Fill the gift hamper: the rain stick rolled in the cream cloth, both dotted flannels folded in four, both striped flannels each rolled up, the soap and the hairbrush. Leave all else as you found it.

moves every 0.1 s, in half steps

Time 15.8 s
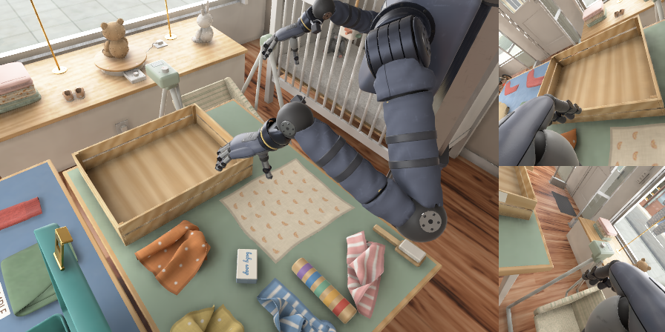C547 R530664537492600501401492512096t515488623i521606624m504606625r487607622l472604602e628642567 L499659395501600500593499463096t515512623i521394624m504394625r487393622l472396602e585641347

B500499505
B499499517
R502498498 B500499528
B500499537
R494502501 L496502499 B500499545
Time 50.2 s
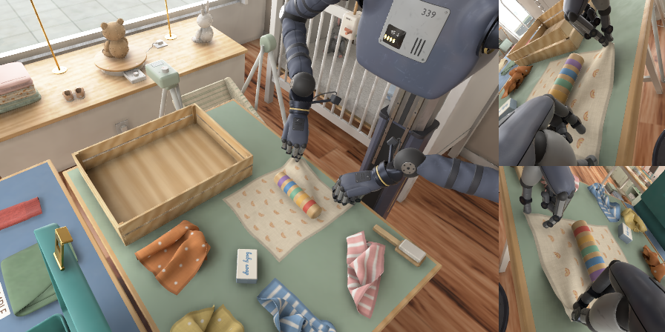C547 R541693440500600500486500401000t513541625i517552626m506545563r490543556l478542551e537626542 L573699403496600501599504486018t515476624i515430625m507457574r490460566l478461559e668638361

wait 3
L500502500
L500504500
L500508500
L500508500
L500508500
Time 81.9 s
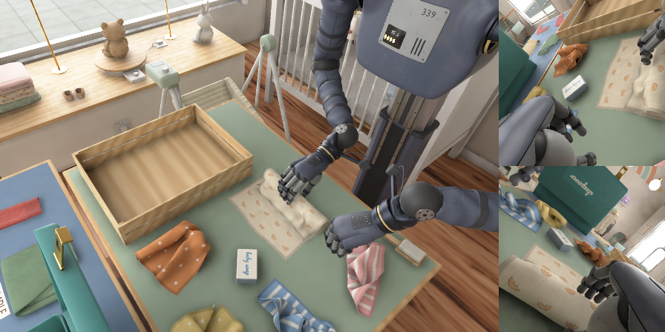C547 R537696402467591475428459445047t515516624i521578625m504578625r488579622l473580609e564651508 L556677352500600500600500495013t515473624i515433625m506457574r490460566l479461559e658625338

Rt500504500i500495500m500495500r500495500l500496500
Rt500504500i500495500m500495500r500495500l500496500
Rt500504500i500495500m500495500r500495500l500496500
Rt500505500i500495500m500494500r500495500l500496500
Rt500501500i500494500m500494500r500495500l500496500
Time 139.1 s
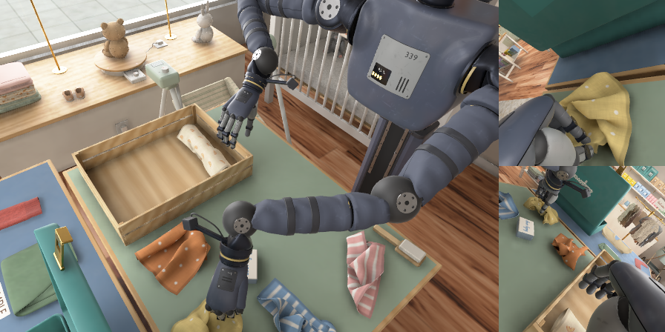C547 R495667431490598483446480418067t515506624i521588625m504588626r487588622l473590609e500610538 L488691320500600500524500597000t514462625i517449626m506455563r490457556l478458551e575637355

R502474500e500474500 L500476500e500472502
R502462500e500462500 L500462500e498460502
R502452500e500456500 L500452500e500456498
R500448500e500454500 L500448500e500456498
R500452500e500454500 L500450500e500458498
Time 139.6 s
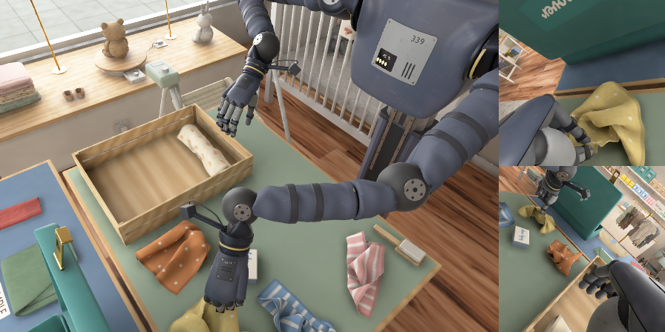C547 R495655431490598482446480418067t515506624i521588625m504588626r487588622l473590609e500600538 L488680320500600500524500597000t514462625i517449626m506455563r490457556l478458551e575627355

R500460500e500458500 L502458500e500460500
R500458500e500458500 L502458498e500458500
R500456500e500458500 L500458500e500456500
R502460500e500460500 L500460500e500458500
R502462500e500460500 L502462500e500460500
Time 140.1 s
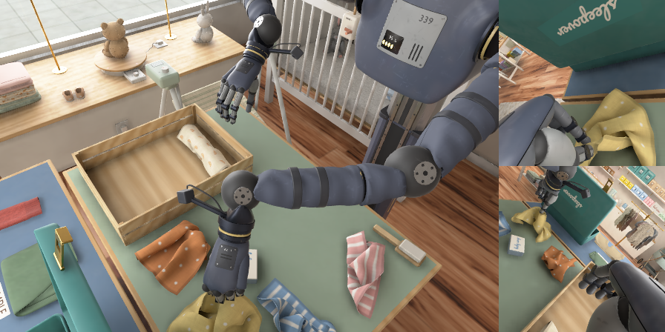C547 R496644431490598483446480418067t515506624i521588625m504588626r487588622l473590609e500589538 L488669320500600500524500597000t514462625i517449626m506455563r490457556l478458551e575616355

R500460500e500458500 L500458500e500458500
R500456500e500458500 L500456500e500458500
R500458500e500460500 L500458500e500458502
R500458500e500458500 L502458500e500458500
R500462500e500458500 L500462500e500458502
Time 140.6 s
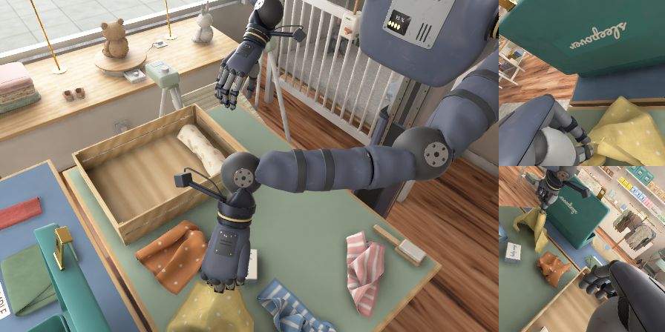C547 R495632431490598483446480418067t515506624i521588625m504588626r487588622l473590609e500578538 L488657320500600500524500597000t514462625i517449626m506455563r490457556l478458551e575605355

R500470500e500464498 L500470500e499460504
R500484500e500478498 L500484500e499474504
R500494500
hold
L500498500
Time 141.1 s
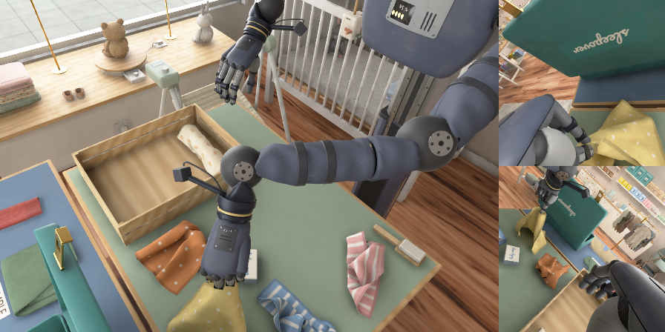C547 R495630431490598483446480418067t515506624i521588625m504588626r487588622l473590609e500573538 L488655320500600500524500597000t514462625i517449626m506455563r490457556l478458551e575600355

hold
hold
R502502500 L500484500
R504506503500500502500 L500466500498504502500
R503510505 L502446502496508501500
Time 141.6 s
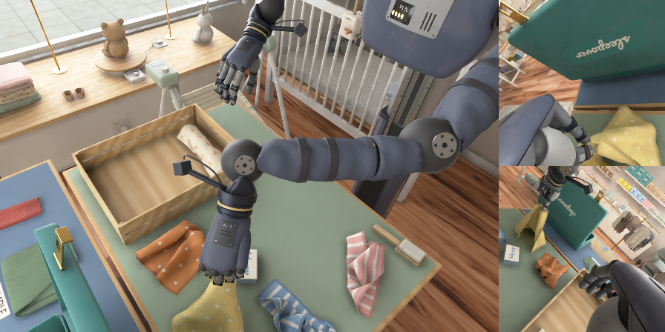C547 R496631431489598482446479418067t515506624i521588625m504588626r487588622l473590609e500573538 L488650320500600499526501597000t514462625i517449626m506455563r490457556l478458551e575599354

R505512507498498502500 L504434503496510501500
R507516507 L505424505496514501500
R507518509498498502500 L507422505496516501500
R505518509497496504500 L507426507496518501500
R505518509497494504500 L507434507496520501500e517486470
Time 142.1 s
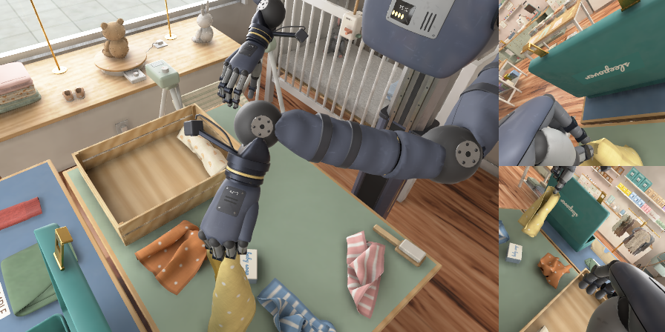C547 R497635433487597480449476417067t515506624i521588625m504588626r487588622l473590609e501572540 L489630322498600495539506592000t515462625i517449626m506455563r490457556l478458551e580598347

R507518507495494503500 L509444510493520503500e521488471
R509520506495494503500 L510454512493522503500t502480493
R509520506495494503500 L511462518495524503500
R509520508495492503500 L516468525495524503500
R509520508493490505500 L520470536495526505500
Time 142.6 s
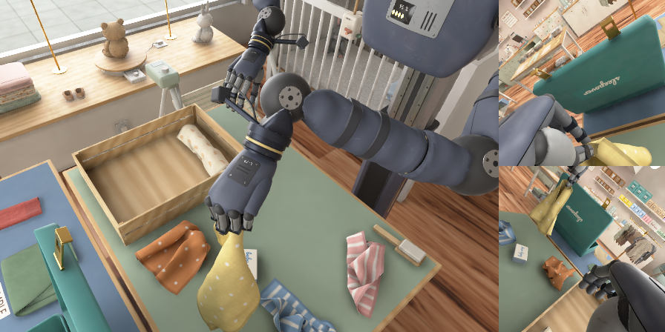C547 R499640434486596475455472415067t515506624i521588625m504588626r487588622l473590609e503571541 L492620325494599491555511583000t514462625i517449626m506455563r490457556l478458551e587597341

R509520508491488505500 L525474547495530505500
R511520508489486504500 L528476553495532505500
R509520510489486504500 L531478560495532505500
R509520508489484504500 L532482562495532505500
R507520507489484504500 L532486564495532503500
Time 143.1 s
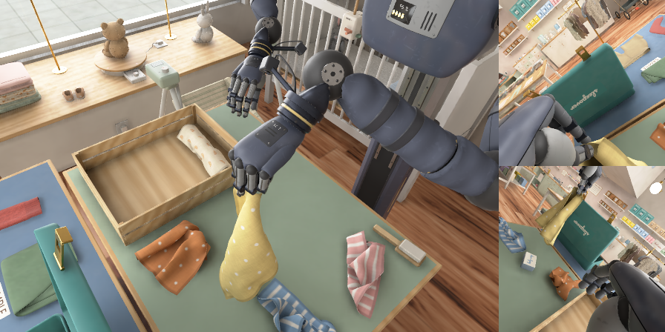C547 R501645436486593465467462414067t515506624i521588625m504588626r487588622l473590609e504569543 L499614340485598488576519563000t514462625i517449626m506455563r490457556l478458551e596601337

R505520507489486504500 L530494562497532504500e533508485
R505520507491486503500 L529498559497532504500
R508518503491486503500 L529500556499532504500
R508518501489488502500 L527500555500532502500
R508518501489488502500 L527500555500530502500
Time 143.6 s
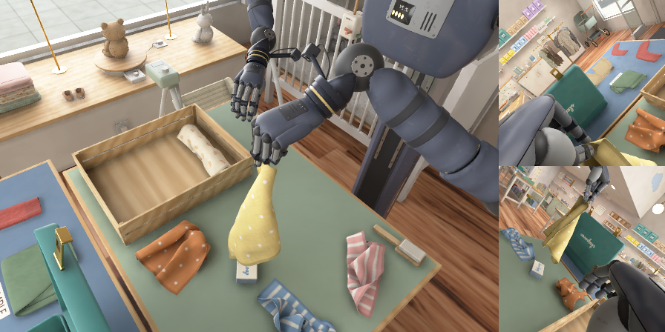C547 R503651437489588454480453414067t515506624i521588625m504588626r487588622l473590609e505571543 L507613357479597491591523535000t514462625i517449626m506455563r490457556l478458551e604604334

R506520501489488502500 L527502557500530502500
R506518501489488502500 L529504559500532502500
R508518499489488502500 L529506559499532504500
R506516499491488503500 L525508555500528502500
R506514499492488501500 L522508548502524502500
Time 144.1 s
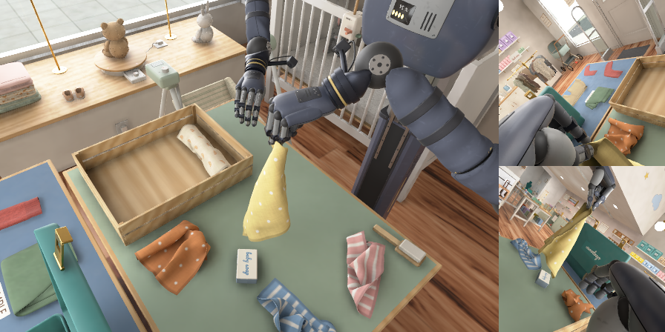C547 R505655437493584446490445417067t515506624i521588625m504588626r487588622l473590609e506576543 L514614373475597497596526509000t514462625i517449626m506455563r490457556l478458551e610606334

R505512497494492501500 L518506539502520502500
R505508497496494499500 L514506529500516500500
R502504498498496500500 L508502513
hold
L500500500502500500500
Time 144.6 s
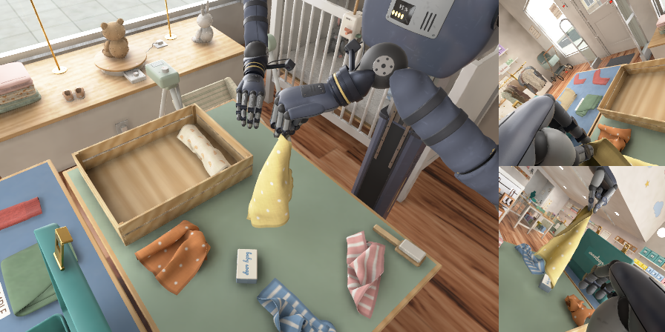C547 R506657436495582443494443418067t515506624i521588625m504588626r487588622l473590609e506579542 L516615378474597499597526501000t514462625i517449626m506455563r490457556l478458551e612607334

hold
hold
hold
hold
hold
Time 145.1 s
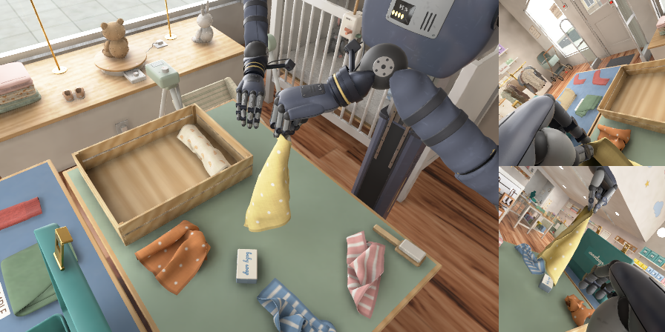C547 R506657436495582443494443418067t515506624i521588625m504588626r487588622l473590609e506579542 L516615378474597500597526501000t514462625i517449626m506455563r490457556l478458551e612607334

hold
hold
hold
hold
hold
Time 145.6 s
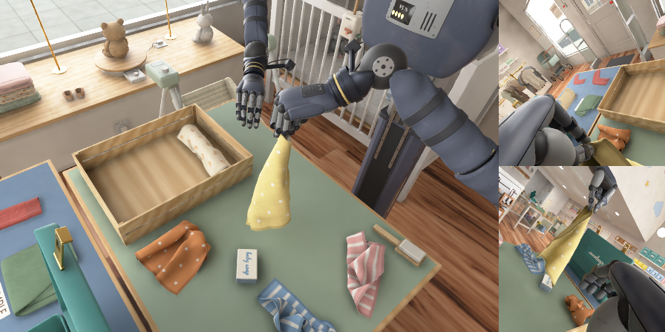C547 R506657436495582443494443418067t515506624i521588625m504588626r487588622l473590609e506578542 L516615378474597500597526501000t514462625i517449626m506455563r490457556l478458551e612607334

hold
hold
hold
hold
hold
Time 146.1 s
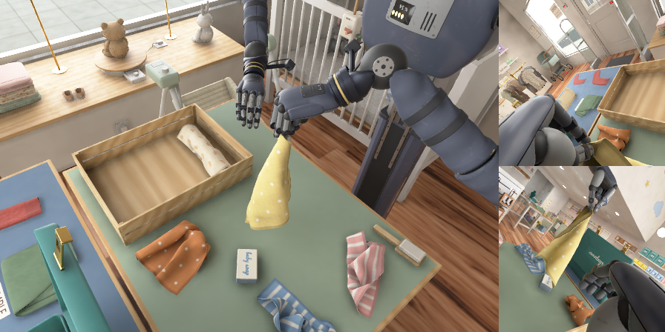C547 R506657436495582443494443418067t515506624i521588625m504588626r487588622l473590609e506578542 L516615378474597500597526501000t514462625i517449626m506455563r490457556l478458551e612607334

hold
hold
hold
hold
hold
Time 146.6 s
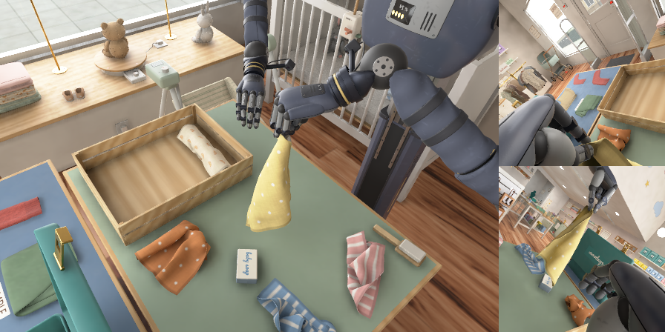C547 R506657436495582443494443418067t515506624i521588625m504588626r487588622l473590609e506578542 L516615378474597500597526501000t514462625i517449626m506455563r490457556l478458551e612607334

hold
hold
hold
hold
hold
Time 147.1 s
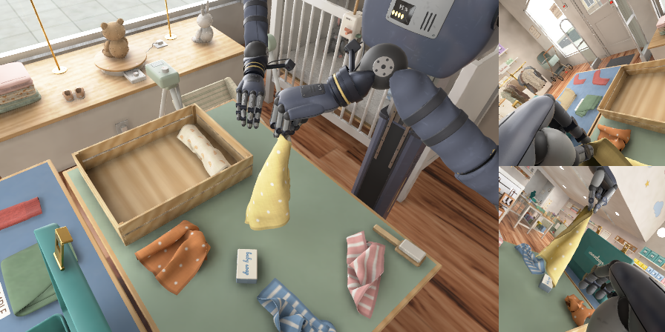C547 R506657436495582443494443418067t515506624i521588625m504588626r487588622l473590609e506578542 L516615378474597500597526501000t514462625i517449626m506455563r490457556l478458551e612607334

hold
hold
hold
hold
hold
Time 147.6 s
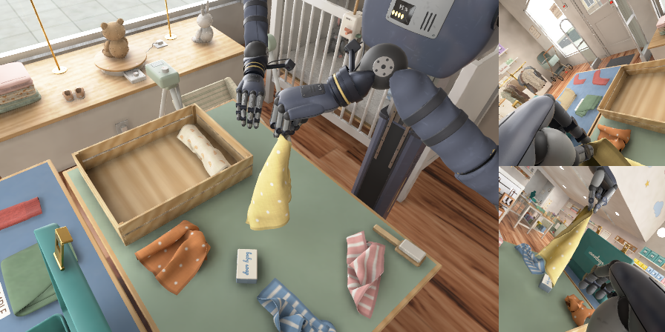C547 R506657436495582443494443418067t515506624i521588625m504588626r487588622l473590609e506578542 L516615378474597500597526501000t514462625i517449626m506455563r490457556l478458551e612607334

hold
hold
hold
hold
hold
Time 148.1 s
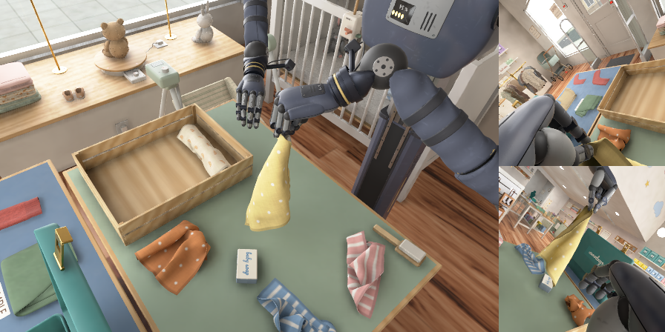C547 R506657436495582443494443418067t515506624i521588625m504588626r487588622l473590609e506578542 L516615378474597500597526501000t514462625i517449626m506455563r490457556l478458551e612607334

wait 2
Rm500499499
Rt500496501i499505501m500490498r500495499l500499500
Rt500490500i497511500m501469483r501476492l502484502
Rt500485499i495514499m501462465r502457470l505460491
Rt500486498i496512498m502470455r502461453l507451465
Rm501487468r502480457l503469452
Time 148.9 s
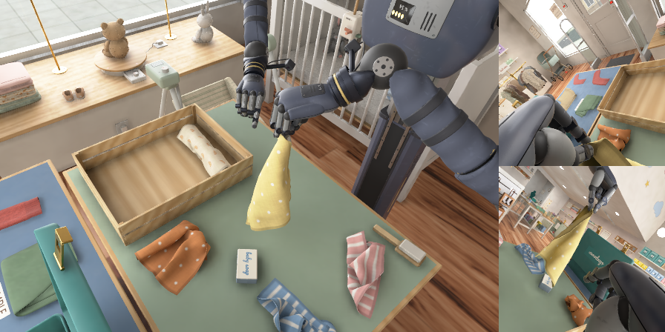C547 R506657436495582443494443418071t515489623i516605624m506545583r489541582l479540587e506578542 L516615378474597500597526501000t514462625i517449626m506455563r490457556l478458551e612607334

Rl501492463
Rm500499495l500501486
Rr500500498
Rt500504501i499496501r500500498l500500498
R504500501497504495500t500512501i499488501l500501497
R506500499494508489500t500512501i500488501
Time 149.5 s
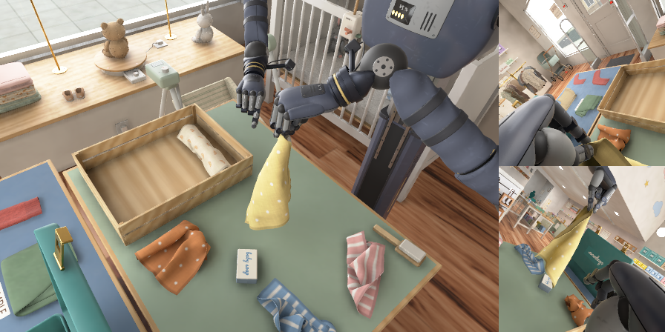C547 R506657436495582443493443418067t515490624i515601625m506543574r490540567l479538561e506579542 L516615378474597500597526501000t514462625i517449626m506455563r490457556l478458551e612607334

R511500496490510484500t500513500i500490499
R513500494487514480500t500512500i500490499
R515502492484516473500t500513500i500488500
R518504491484516471500t500513500i500487500
R518502489484516471500t500511500i500494500
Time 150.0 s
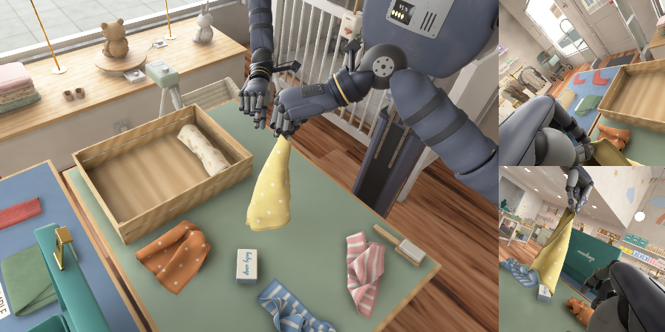C547 R510657434504574433470437428033t515513624i515579625m506543574r490540566l478539560e508584542 L516615378474597500597526501000t514462625i517449626m506455563r490457556l478458551e612607334

R518502489484518473500t500503500i500495500e505526493
R516504490486516475500t500502500i500496500e489518482
R516502488487514478500t500502500e471508469
R514502488489512482500i500497500e458502459
R512502490490508484500t500501500i500499500e453498452
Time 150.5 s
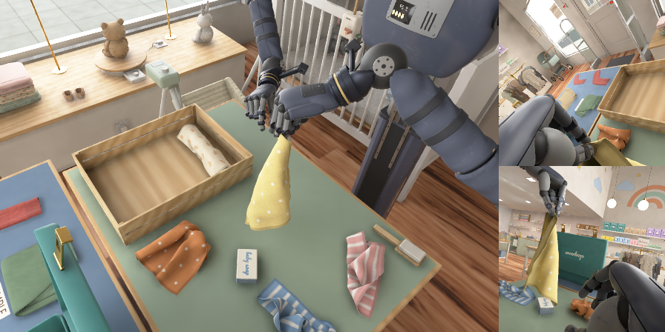C547 R514657431509564424447438442024t515519624i515573625m506543574r490540566l478539560e504588536 L516615378474596500596526501000t514462625i517449626m506455563r490457556l478458551e612607334

R507504495494506487500t500504500i500496500e452492449
R507502497497504491500t500501500i499500500e454490446
R504502499499504496500i500501500e458488448
Re472490463
hold
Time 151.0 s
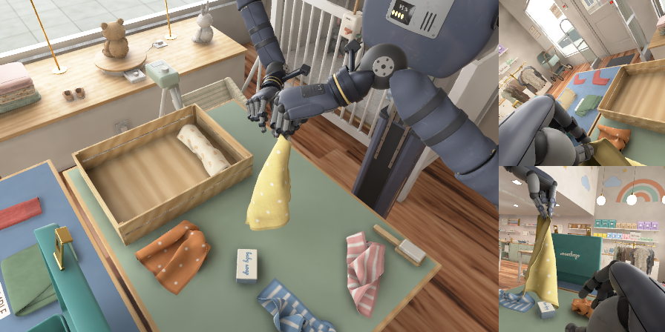C547 R515657430510560421440440447022t515521624i515573625m506543574r490540566l478539560e493586523 L516615378474597500597526501000t514462625i517449626m506455563r490457556l478458551e612607334

R502502502
hold
hold
hold
hold
hold
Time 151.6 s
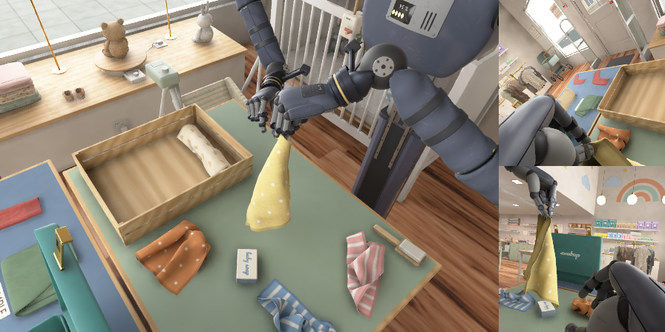C547 R515658430510560421440440446023t515521624i515573625m506543574r490540566l478539560e493586523 L516615378474597500597526501000t514462625i517449626m506455563r490457556l478458551e612607334

hold
hold
hold
R503498496499504494500
R505498493498508489500e514516512
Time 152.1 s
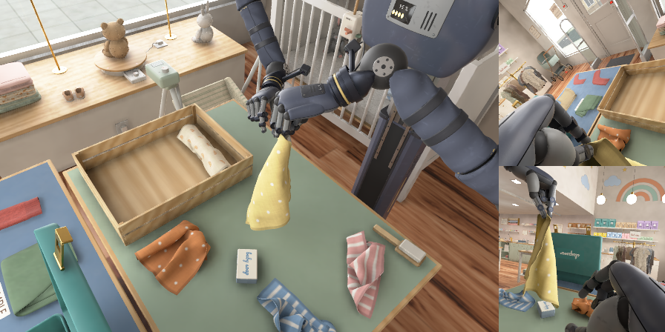C547 R515657430510560421439441447023t515521624i515573625m506543574r490540566l478539560e493586523 L516615378474597500597526501000t514462625i517449626m506455563r490457556l478458551e612607334

R510496491498512486500e533526534
R510498491499512484500e547532544
R507496493497514483500e557534548
R505498493495514483500e561536547
R503498494497514483500e546528530
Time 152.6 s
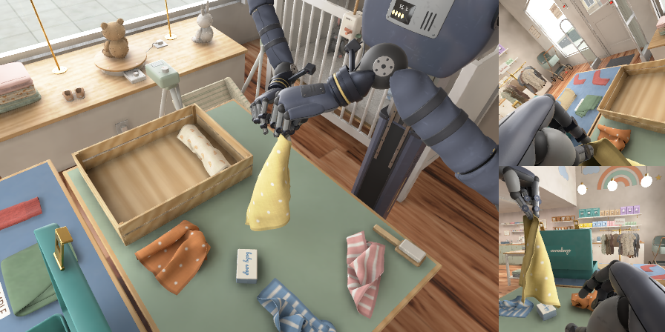C547 R518657427510557418425450456023t515521624i515573625m506543574r490540566l478539560e505594533 L516615378474597500597526501000t514462625i517449626m506455563r490457556l478458551e612607334

R503498494497514483500
R504498488495516481500
R509498485494518477500
R511498484494520475500
R513498484494522473500
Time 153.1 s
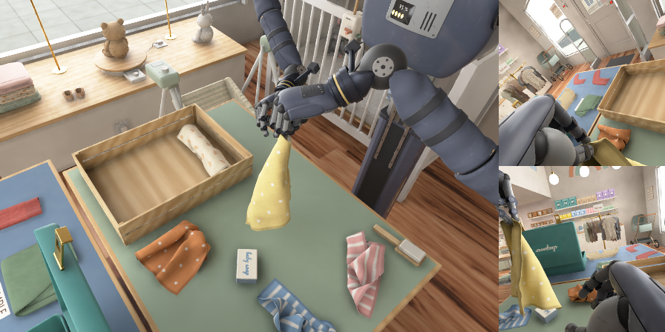C547 R519656425508552415413463469023t515521624i515573625m506543574r490540566l478539560e509600534 L516616378474597500597526501000t514462625i517449626m506455563r490457556l478458551e612607334

R513498484496520473500
R511498484496520475500
R511498484496518477500
R511500484495518479500
R511500484495516479500
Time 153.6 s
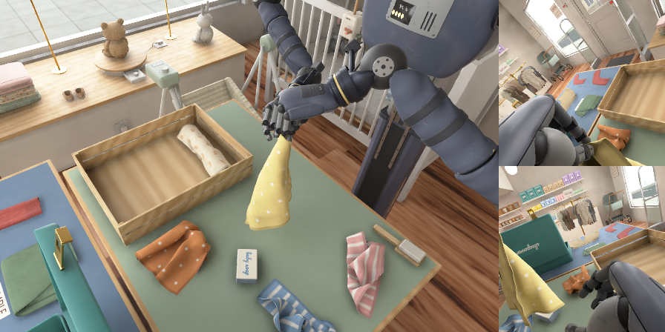C547 R522656420503546412402485489023t515521624i515573625m506543574r490540566l478539560e514608531 L516615378474597500597526501000t514462625i517449626m506455563r490457556l478458551e612607334

R511498482497514481500
R509498481497514483500
R509498481497514483500
R511500482497512483500
R511500484498510486500
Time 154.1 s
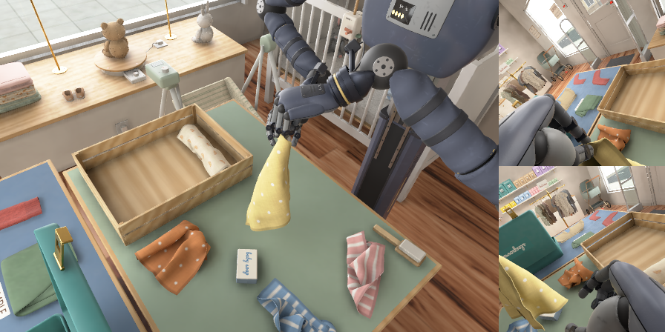C547 R525655415500543410400502501023t515521624i515573625m506543574r490540566l478539560e518615527 L516615378474597500597526501000t514462625i517449626m506455563r490457556l478458551e612607334

R509500483498510488500
R509500483498508489500
R509500481497508491500
R509500481499506494500e520524487
R509498481499504494500e524522490
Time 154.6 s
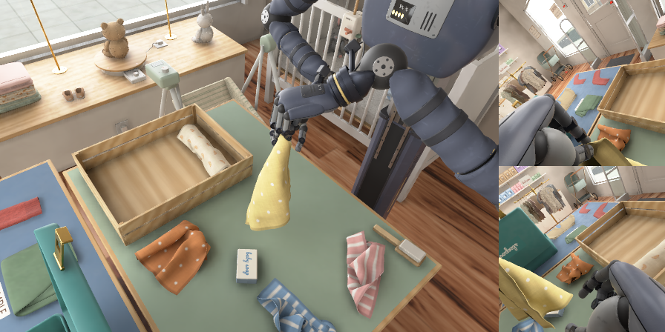C547 R527655410497542409401511509023t515521624i515573625m506543574r490540566l478539560e522621523 L516616378474597500597526501000t514462625i517449626m506455563r490457556l478458551e612607334

R509498481499504496500e526520490
R507500481e520518487
R505502481e512516486
R503504480
R502506478
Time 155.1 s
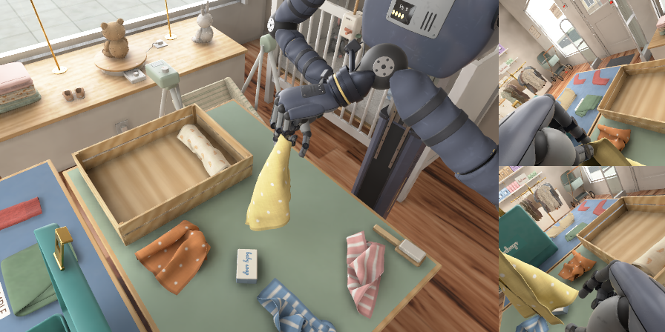C547 R529656405496542409401513510023t515521624i515573625m506543574r490540566l478539560e527625519 L516615378474597500597526501000t514462625i517449626m506455563r490457556l478458551e612607334

R500510476
R498512475e523518485
R498512477e528518488
R497514479
R497510481
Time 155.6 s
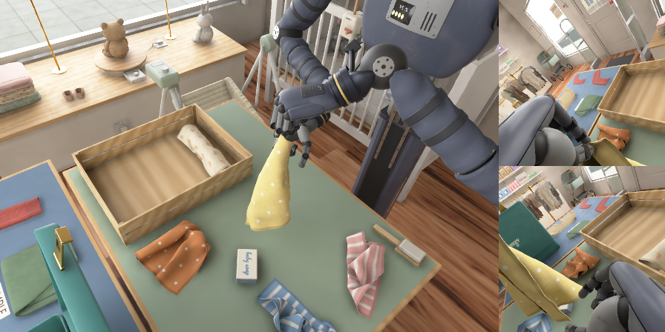C547 R528659399496541409401513510023t515521624i515573625m506543574r490540566l478539560e531630515 L516615378474597500597526501000t514462625i517449626m506455563r490457556l478458551e612607334

R496508485
R498504489
hold
hold
hold
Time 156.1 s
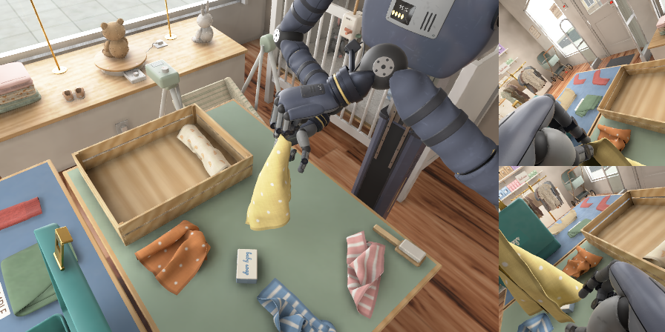C547 R528660396496541409401513510023t515521624i515573625m506543574r490540566l478539560e532631513 L516615378474597500597526501000t514462625i517449626m506455563r490457556l478458551e612607334

hold
R500502500
R501502496
R500504490
R499506482
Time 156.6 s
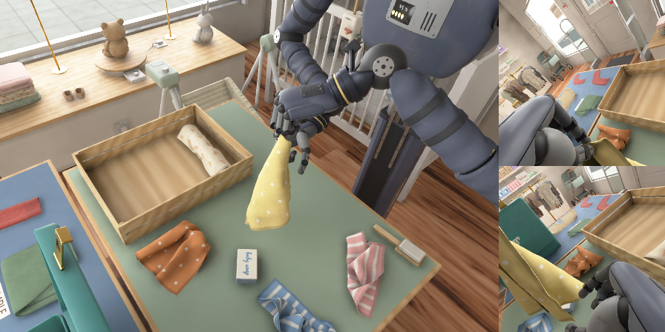C547 R528660395496542409401513510023t515521624i515573625m506543574r490540566l478539560e532631512 L516615378474597500597526501000t514462625i517449626m506455563r490457556l478458551e612607334

R500508478e517512483
R498512473e529516483
R501512472e524516480
R498512473
R498508475
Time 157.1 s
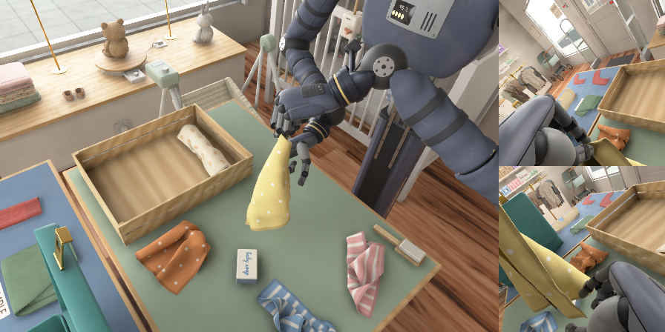C547 R527663388496541409401513510023t515521624i515573625m506543574r490540566l478539560e536635507 L516615378474597500597526501000t514462625i517449626m506455563r490457556l478458551e612607334

R499508480
R498506486
R499502494
hold
hold
Rt500505500i500496500
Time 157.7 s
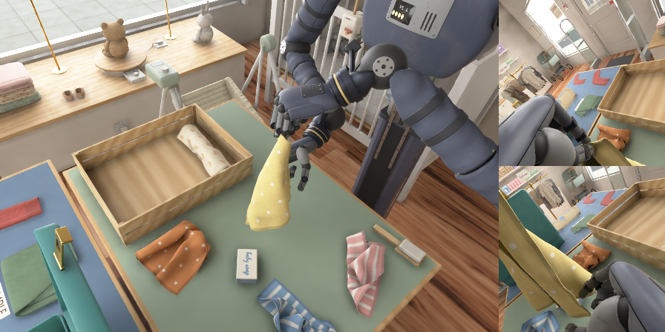C547 R527664386496541409401513510023t515521624i515573625m506543574r490540566l478539560e537636504 L516615378474597500597526501000t514462625i517449626m506455563r490457556l478458551e612607334

hold
Rt500505500i500496500
Rt500504500i500496500
Rt500504500i500496500
Rt500504500i500495500
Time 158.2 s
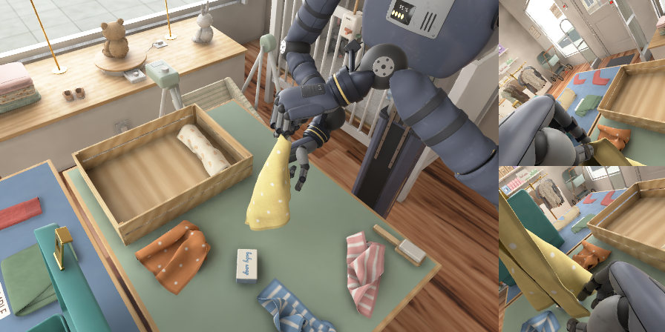C547 R527664386496542409401513510013t515528624i516568625m506543574r490540566l478539560e537636504 L516615378474597500597526501000t514462625i517449626m506455563r490457556l478458551e612607334

Rt500504500i500495500
Rt500504500i500495500
Rt500504500i500495500
Rt500504500i500495500
Rt499504500i500495500
